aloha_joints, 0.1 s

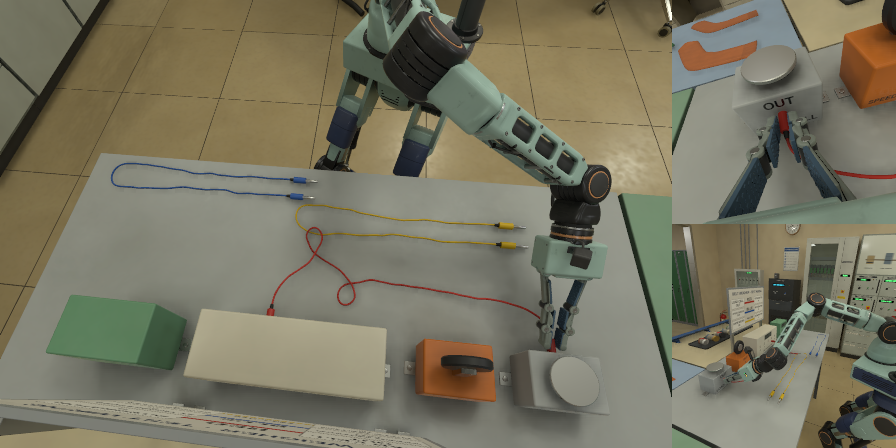R joints -26 74 58 91 46 -66 113, 474 585 59, 74 37 -57, 44 -90 -1, 13. Torso joints 331. Camera 769 321 754, -36 -26 -90, -54 84 -3
[-0.460, 1.284, 1.010, 1.596, 0.802, -1.159, 1.979, 0.10, 0.331]

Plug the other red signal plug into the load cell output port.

[-0.460, 1.284, 1.010, 1.599, 0.802, -1.161, 1.981, 0.18, 0.331]
